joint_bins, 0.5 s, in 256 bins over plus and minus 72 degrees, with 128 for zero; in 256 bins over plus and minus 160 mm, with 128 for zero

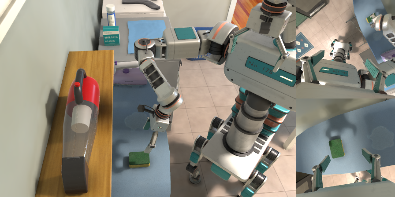R joints 91 43 -89 106 -149 117 70, 589 -289 107, 25 -23 -94, -73 -68 -3, 117. L joints 147 0 -88 69 -91 140 -155, 341 -40 529, 0 0 -100, 0 -100 0, 144. Torso joints 283. Camera 1079 118 1033, -54 -44 -72, -64 76 1

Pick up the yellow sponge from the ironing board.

131 121 122 118 133 123 127 207 128 128 128 128 128 128 128 255 128
